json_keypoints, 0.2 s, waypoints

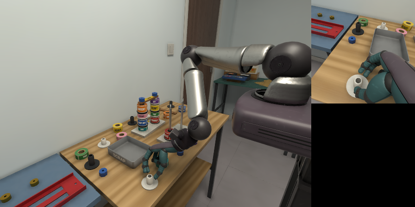R 357 258 846, 2 50 -87, 100 -4 -1, 30, tips 15 24 124, 23 70 125, 6 69 125, -10 40 66, -21 39 59. Base. Camera 61 599 1283, 59 -73 -35, -78 -63 0
{"arm": {"points": [355.6, 197.9, 950.2, 332.5, 258.9, 846.4, 382.4, 256.9, 846.2], "thumb": [15.2, 24.4, 124.2], "index": [23.4, 69.8, 125.1], "middle": [6.1, 68.9, 125.2], "ring": [-10.4, 40.4, 66.0], "little": [-21.1, 38.9, 59.3]}, "base": [0.0, 0.0, 0.000]}

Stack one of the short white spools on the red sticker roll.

{"arm": {"points": [355.9, 204.0, 932.7, 336.7, 264.8, 828.8, 379.4, 263.0, 828.6], "thumb": [15.1, 27.8, 124.2], "index": [23.4, 65.8, 125.1], "middle": [6.1, 64.0, 125.2], "ring": [-10.5, 40.4, 66.1], "little": [-21.5, 38.8, 58.9]}}
